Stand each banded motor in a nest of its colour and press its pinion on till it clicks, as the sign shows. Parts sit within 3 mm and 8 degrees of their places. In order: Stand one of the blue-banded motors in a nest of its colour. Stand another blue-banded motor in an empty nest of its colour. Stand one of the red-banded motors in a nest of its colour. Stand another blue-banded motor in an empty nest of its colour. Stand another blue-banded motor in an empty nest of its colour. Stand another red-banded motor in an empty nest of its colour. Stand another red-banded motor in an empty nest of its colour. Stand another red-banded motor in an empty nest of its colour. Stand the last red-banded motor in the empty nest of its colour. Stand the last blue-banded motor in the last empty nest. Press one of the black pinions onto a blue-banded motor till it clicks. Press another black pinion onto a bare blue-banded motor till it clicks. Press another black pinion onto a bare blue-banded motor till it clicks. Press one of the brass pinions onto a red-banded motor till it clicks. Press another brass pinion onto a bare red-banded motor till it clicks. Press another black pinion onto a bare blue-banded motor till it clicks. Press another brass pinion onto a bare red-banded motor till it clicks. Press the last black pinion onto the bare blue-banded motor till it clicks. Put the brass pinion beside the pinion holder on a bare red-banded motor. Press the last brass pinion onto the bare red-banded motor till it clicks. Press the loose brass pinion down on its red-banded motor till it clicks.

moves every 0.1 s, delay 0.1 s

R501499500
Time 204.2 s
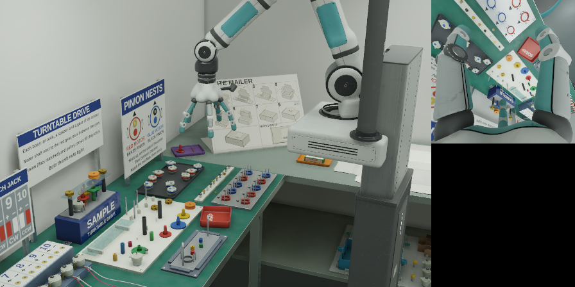C521 R491652701500600500455500411158t500410647i585472647m553573647r447573647l415472647e570526689

Rt500508503i496502502m498497502r503497502l504502502
Rt500537510i482508507m488484507r512485507l518508507
R502499501t500569507i461516510m475466510r526467510l538517510
Rt500591489i450520507m468457507r533458507l549522507
Rt500578476i455517502m471460502r531461502l544519502
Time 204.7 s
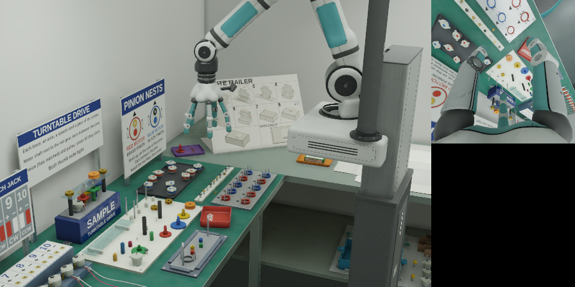C521 R491652701500600500455500411074t500476655i554486656m532545656r468546656l445487656e570526689

Rt500545479m482476499r519476499
Ri494503500m496495500r504495500l506503500
Rt500505496i497501499m498498499r501498499l503501499
Rt500496502i494501492m496495492r502495492l507500492
Rt500488508i488501474m496494473r503493474l511499474
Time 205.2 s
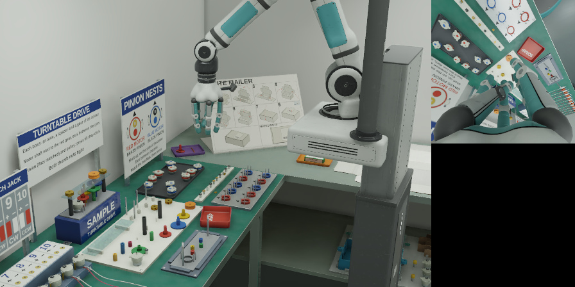C521 R491652701500600500455500411034t500521634i526496654m515522654r486523654l473497654e570526689

Rt500485510i497497459m499498459r499498458l504495459
Rt500483510i505495464m504504462r496504462l496494464
Rt500486508i510495477m502505478r497505476l491495477
Rt500494503m503505491r497504494
Rt500497501m502503497r498502497
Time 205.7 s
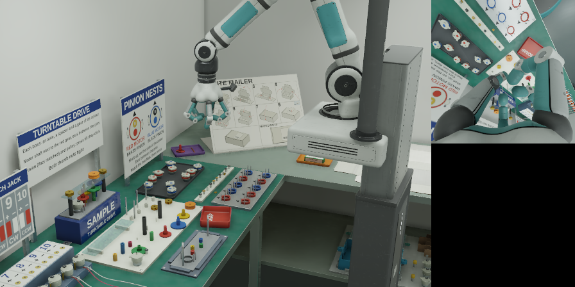C521 R491652701500600500455500411019t500501646i524492609m515520611r485521610l476492609e570526689

Rt500498501m500500499r500499499
Rt500486505m496495502r504495502
Rt500486504r504495502
Rt500486504m496495502r504495502
Rt500486503m496494502r504494502
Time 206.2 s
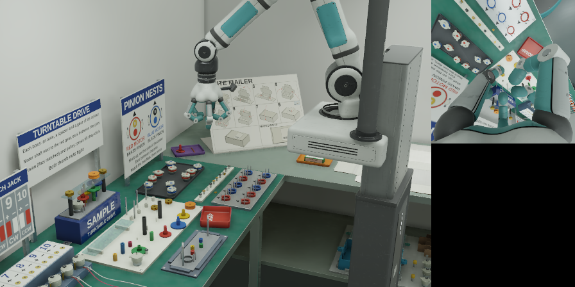C521 R491652701500600500455500411021t500487651i526492609m512517612r488517612l474492609e570526689

Rt500486502m496494502r504494502
Rt500486502m496494501r504494501
Rt500486501m496494501r504494501
Rt500486500m497496502r504495502
Rt500490499m497497503r503497502
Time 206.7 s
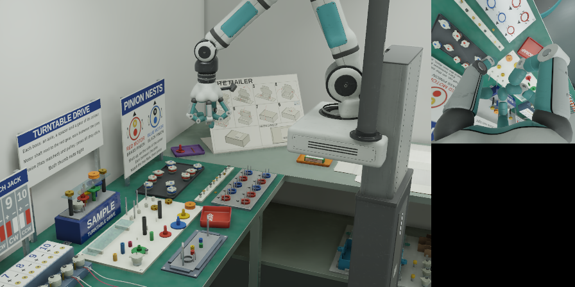C521 R491652701500600500455500411023t500465653i526492609m507508615r493509616l474492609e570526689

Rt500496499m498499504r502499504
Rt500502498m499500504r501500504
Rt500505498m499501505r501501504
Rt500505497m500501505r500501505
Rt500506497m500502505r500501505
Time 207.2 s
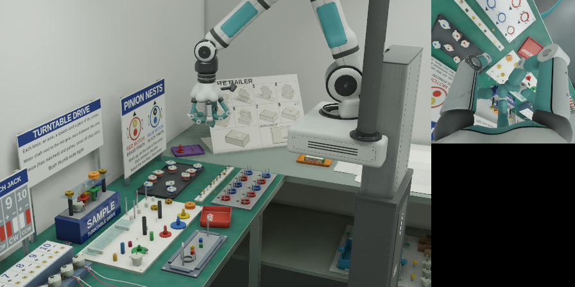C521 R491652701500600500455500411022t500465650i526492609m507508622r493509623l474492609e570526689

Rt500506497m500502505r500501505
R503498501t500506496m501502505r500502505
Rt500505496m501502505r499502505
Rm501502505r499502505
Rm501502505r498502505
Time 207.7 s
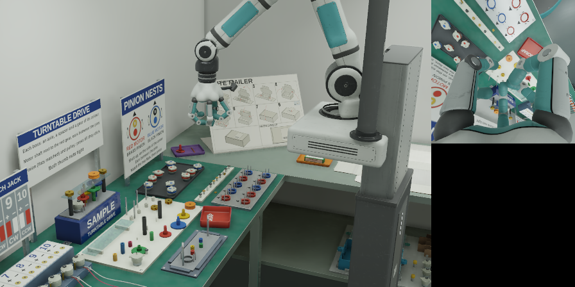C521 R492652701500600500455500411022t500474645i526492609m509512632r491512633l474492609e571526689

Rm502502505r498502505
Rt500500501m502502505r498503505 B499500500
Rm502503505r498503505 B491499500
Rm502503504r498503504 B481498500
Rt500499500m502503504r498503504 B477498500
Rm502503504r498504504 B485499500
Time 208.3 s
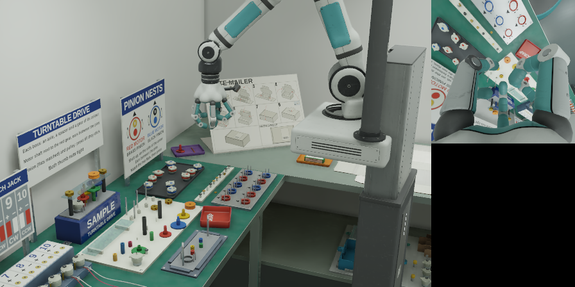C521 R498652698500600500455500411029t500474645i526492609m512516639r488517640l474492609e577526687

Rm502503504r497504504
Rm502503504r497504504
Rt500501500m503504504r497503504
Rm503504504r498503503
Rt500499501
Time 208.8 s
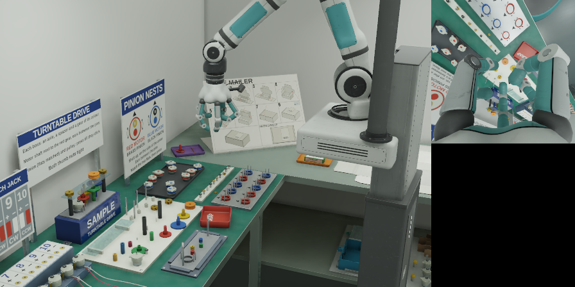C521 R498652698500600500455500411038t500474645i526492609m516521645r484522646l474492609e577526687

Rt500498501
hold
hold
R495499504500508500500
R488499508500517500500
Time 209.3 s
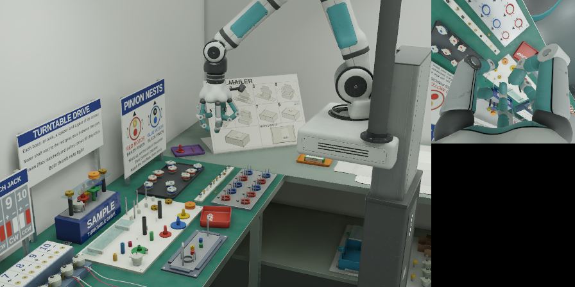C521 R498652698500600500451500413041t500472646i526492609m517523647r483523647l474492609e577526687

R479499515500524500500
R470500520500528500500
R465500523500531500500
R464501523500531500500
R465503523500531501500
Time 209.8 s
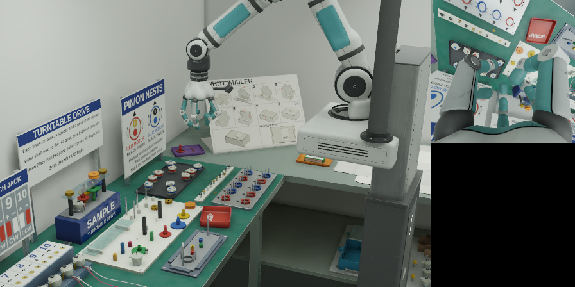C521 R481652708501600500414501448041t500472646i526492609m517523647r483523647l474492609e564532691

R465507522500531501500
R466511522500531501500
R468516521501531501500
R472522519501531501500
R477528515500531501500
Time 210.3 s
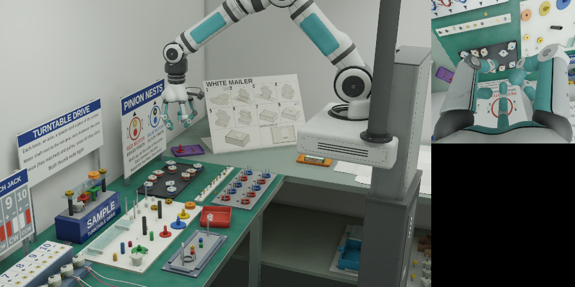C521 R463660719501600500400501504041t500472646i526492609m517523647r483523647l474492609e548545697

R485530510500531501500
R492528506500530500500
R497521503500526501500
R500513502500521501500
R502505501500512500500
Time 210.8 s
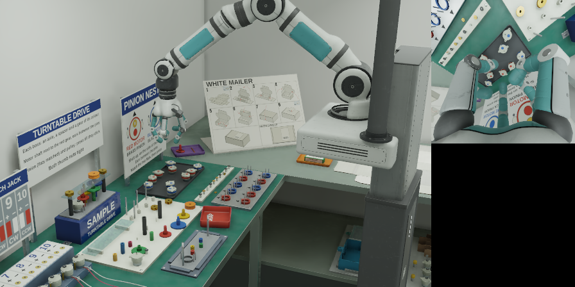C521 R458673722500600500414500552041t500472646i526492609m517523647r483523647l474492609e540553700

hold
R501499500
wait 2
R501503500e500505500
R502511500e500512500
R502519500e499519500
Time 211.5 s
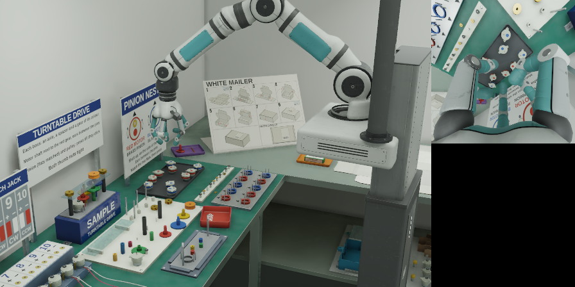C521 R458675722500600500416501554041t500472646i526492609m517523647r483523647l474492609e539556700

R501524501e498523500
R501523501e498523500
R501520501e500521500
R502518500e500520500
R502518500e500520500
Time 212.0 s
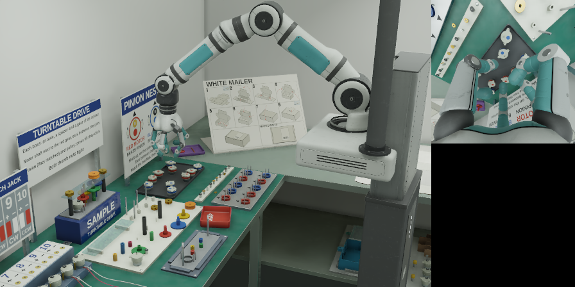C521 R458687722500600500416501554041t500472646i526492609m517523647r483523647l474492609e539567700

R501518500e500520500
R501517500e500520500
R501513500e502518499
Re502511499
R501500501
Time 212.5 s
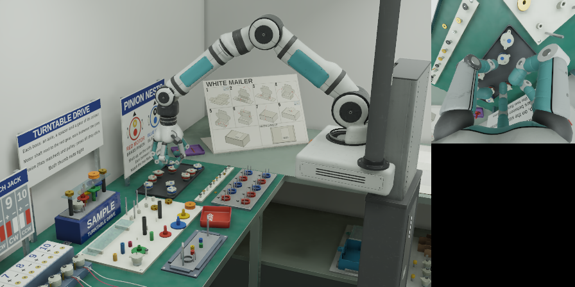C521 R458696722501600500416501554041t500472646i526492609m517523647r483523647l474492609e540576700

hold
hold
hold
R502505500
R502513500501500501500
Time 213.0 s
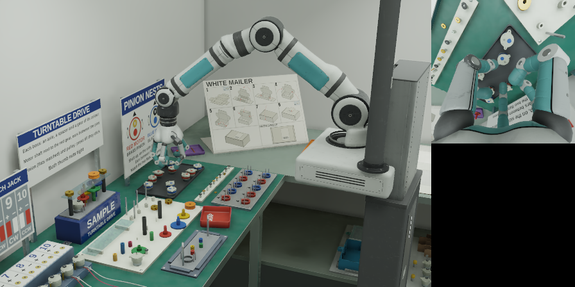C521 R458696722500600500416501554041t500472646i526492609m517523647r483523647l474492609e539577700

R501524500501499501500
R501532500
R501534501
R501528501
R501519500
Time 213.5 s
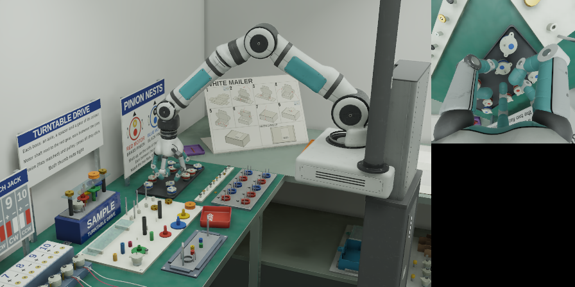C521 R458711722500600500416500554041t500472646i526492609m517523647r483523647l474492609e534584702

R501511500
hold
R501500501
hold
hold
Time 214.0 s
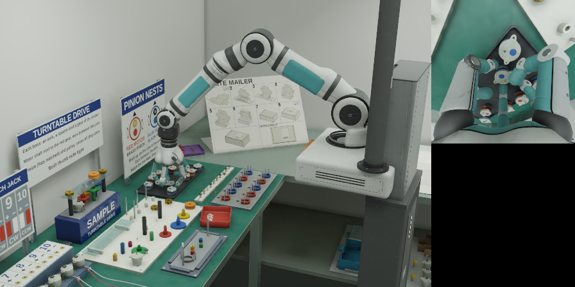C521 R458715722500600500416500554041t500472646i526492609m517523647r483523647l474492609e533586702

Rt500508500m496495500r503495500
hold
Rm497496500
hold
Rt500503500m498497499r501499500
Rt500504500m498495499r502498500
Rt500505499m497494498
Rt500505498m497493497r503497499
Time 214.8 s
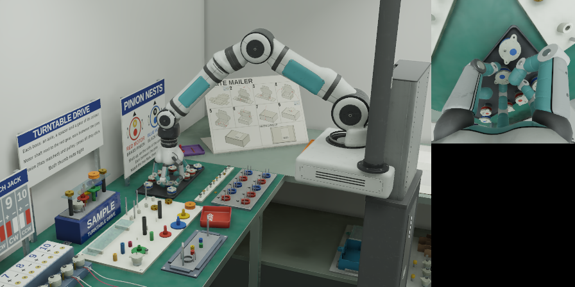C521 R458715722500600500416500554029t500479648i526492609m514519647r486519647l474492609e533586702

Rt500505497m496493496r503496498
Rt500506496m496492495r503496497
hold
hold
R501493500
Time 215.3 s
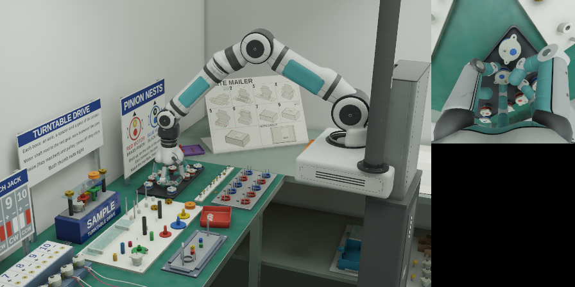C521 R458715722500600500416500554028t500479647i526492609m514518646r487518646l474492609e533586702

R502485500
R503472500500499500500
R508464500
R521463501500498500500
R536470503500497500500
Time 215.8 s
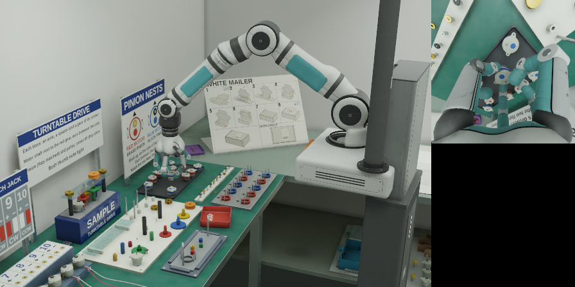C521 R461702722499600501415499552028t500479647i526492609m514518646r487518646l474492609e540576701

R547482504500496500500
R553492503500496500500
R555497503500496500500
R556499503500496499500
R556500503500496499500
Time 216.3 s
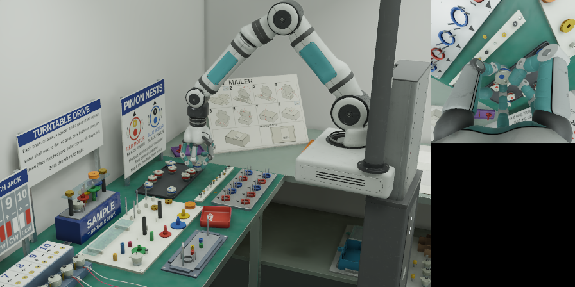C521 R488697724499600501411499546028t500479647i526492609m514518646r487518646l474492609e556561700

R555500503500496499500
R552499503500496500500
R548499503500496500500
R540499503500497499500
R531500502500497499500
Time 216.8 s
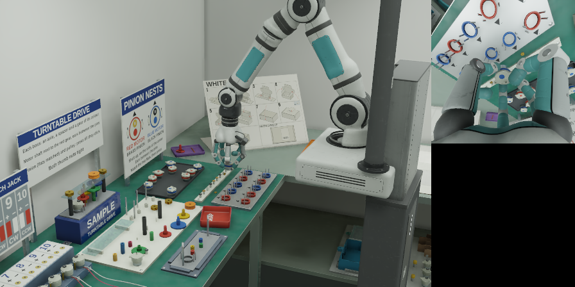C521 R514697726499600501408499539028t500479647i526492609m514518646r487518646l474492609e570553699

R517504501
R507506501
hold
R500501500
hold
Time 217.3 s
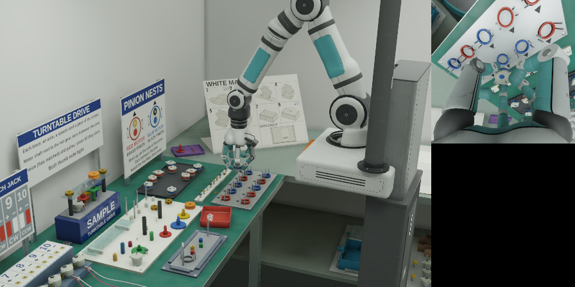C521 R518699726500600501407499538028t500479647i526492609m514518646r487518646l474492609e571553700

R501499500
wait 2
R501505501
R501512502
R501521503
R500526503
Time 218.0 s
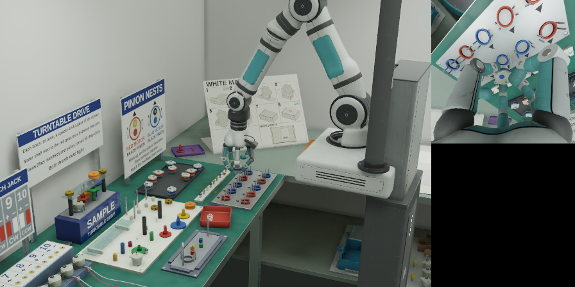C521 R518703727500600501407499538028t500479647i526492609m514518646r487518646l474492609e567555702

R501525501
R501519500
R501512500
R501507500
R501503500
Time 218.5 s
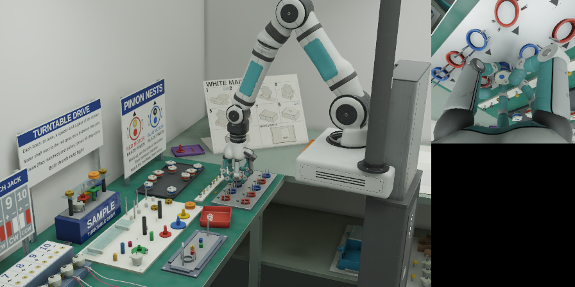C521 R518713727500600501407500538028t500479647i526492609m514518646r487518646l474492609e560560706

hold
hold
Rt500487499m505506499r495506499
Rt500490497m504506499
Rt500490497m504506499r496506499
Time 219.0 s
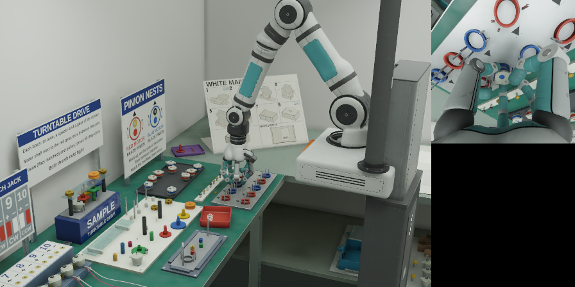C521 R518714727500600501407499538034t500474646i526492609m515519645r486519645l474492609e560560706

Rt500496500m503504501r498504501
Rt500501502m500501501r500501501
Rt500503503
Rm499499501r501499501
Rt500502501m499499501
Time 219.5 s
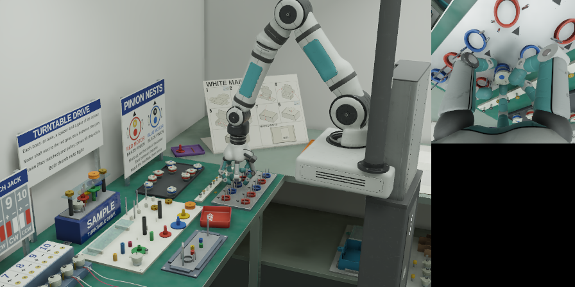C521 R518714727500600501407499538044t500470646i526492609m518524646r483524646l474492609e560560706

Rt500501500
hold
hold
R501493500
R500485500500501500500
R497478499500507500500
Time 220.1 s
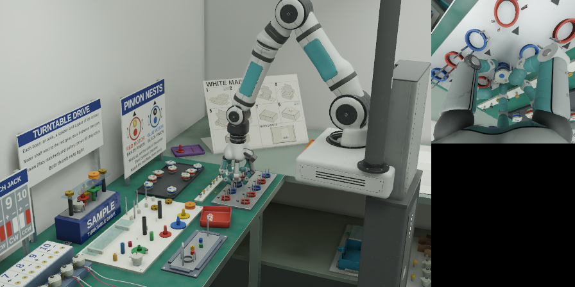C521 R518711727500600501408499538042t500471647i526492609m517523647r483523647l474492609e562559705

R491475497500515500500
R482480495500525499500
R475488494500533499500
R472495492500537499500
R471498492500538499500
